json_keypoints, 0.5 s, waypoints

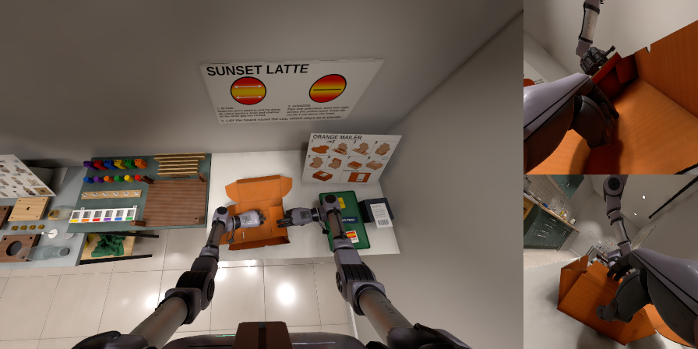R 311 -117 72, -7 61 -79, -10 79 61, 59, tips 15 12 124, 24 84 125, 5 87 125, -11 40 66, -27 38 60. L 331 -4 13, 16 -51 -84, -7 85 -53, 0, tips 21 -44 80, 20 -47 125, 5 -44 74, -11 -40 66, -27 -37 60. Base. Camera 217 -1 976, 36 -1 -93, -2 -100 0
{"right": {"points": [318.8, -190.0, 167.4, 314.4, -148.1, 48.3, 306.7, -86.1, 96.6], "thumb": [15.3, 11.7, 123.9], "index": [23.9, 84.5, 125.2], "middle": [5.0, 87.0, 125.3], "ring": [-11.3, 39.8, 65.7], "little": [-27.0, 37.5, 59.7]}, "left": {"points": [311.8, 57.5, 114.7, 330.5, 4.7, 8.1, 332.0, -12.3, 18.6], "thumb": [20.8, -44.1, 80.2], "index": [20.4, -47.3, 124.6], "middle": [5.0, -43.8, 74.4], "ring": [-11.3, -39.9, 66.2], "little": [-27.0, -37.4, 59.8]}, "base": [0.0, 0.0, 0.000]}

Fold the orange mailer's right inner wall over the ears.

{"right": {"points": [316.6, -181.1, 156.3, 311.7, -143.8, 37.5, 305.2, -88.0, 74.3], "thumb": [15.4, 11.5, 123.9], "index": [23.2, 79.6, 125.0], "middle": [5.0, 77.1, 124.6], "ring": [-11.3, 39.8, 65.8], "little": [-27.0, 37.5, 59.8]}, "left": {"points": [304.5, 57.5, 101.8, 323.2, 7.4, -6.1, 324.7, -9.8, 4.0], "thumb": [20.8, -44.2, 80.2], "index": [19.4, -29.5, 115.7], "middle": [5.0, -43.5, 74.7], "ring": [-11.2, -40.0, 66.5], "little": [-26.9, -37.4, 59.7]}, "base": [0.0, 0.1, 0.000]}
